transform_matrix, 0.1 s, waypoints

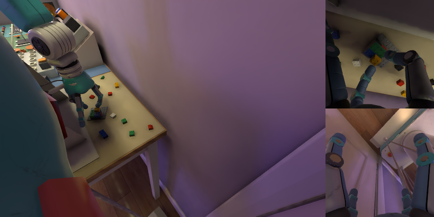R 122 -222 671, -1 0 -100, 0 100 0, 126, tips 0 -73 123, 72 0 123, 0 72 123, -72 0 123. L 189 485 854, 4 -3 -100, -81 59 -5, 25, tips 0 20 123, 92 0 112, 0 -19 123, -96 0 109. Base. Head 47 45. Camera 131 60 1188, 48 52 -71, 73 -68 0
right matrix: -1.000 -0.001 -0.011 0.122 -0.001 1.000 -0.001 -0.222 0.011 -0.001 -1.000 0.671; gripper: 0.126; thumb: 0.000 -0.073 0.123; index: 0.072 0.000 0.123; middle: 0.000 0.072 0.123; ring: -0.072 0.000 0.123
left matrix: -0.591 -0.805 0.043 0.189 -0.806 0.591 -0.026 0.485 -0.004 -0.050 -0.999 0.854; gripper: 0.025; thumb: 0.000 0.020 0.123; index: 0.092 0.000 0.112; middle: 0.000 -0.019 0.123; ring: -0.096 0.000 0.109
base: 0.000 0.000 0.000
head: 0.820 0.785

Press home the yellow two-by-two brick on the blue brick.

right matrix: -1.000 0.000 -0.001 0.122 0.000 1.000 0.000 -0.222 0.001 0.000 -1.000 0.670
left matrix: -0.592 -0.805 0.038 0.187 -0.806 0.591 -0.023 0.486 -0.004 -0.044 -0.999 0.850; thumb: 0.000 0.019 0.123; index: 0.095 0.000 0.110; middle: 0.000 -0.018 0.123
head: 0.803 0.779
